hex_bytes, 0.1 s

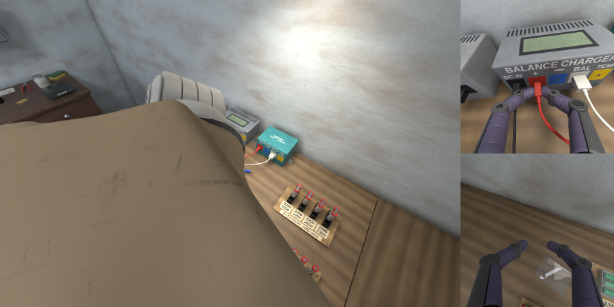R 496 506 -336, 60 77 -22, -34 0 -94, 31, tips 0 -24 146, 0 24 146. L -37 649 711, 52 58 63, 74 6 -67, 7, tips 0 13 145, 0 -10 145. Base. Head 75 50. Camera 1524, 0 77 64, 100 0 0

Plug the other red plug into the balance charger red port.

800800800800800800C038008008008008008008038027FD800800800E7A8008178028007F2802800800800800800
